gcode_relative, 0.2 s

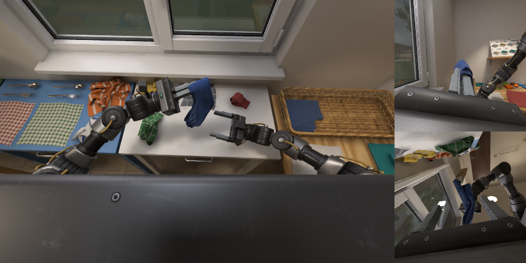R 430 -73 957, 21 97 13, -98 22 0, 93. L 458 8 1146, 17 -93 34, -93 -26 -25, 4. Base. Head 0 64. Camera 112 0 1538, 43 0 -90, 0 -100 0

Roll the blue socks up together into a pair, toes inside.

T1 G91 G1 X7.8 Y22.0 Z-2.1 A1.9 B-0.6 C-4.5 S97.7
T2 G91 G1 X0.0 Y0.0 Z0.0 A0.0 B0.0 C0.0 S4.8
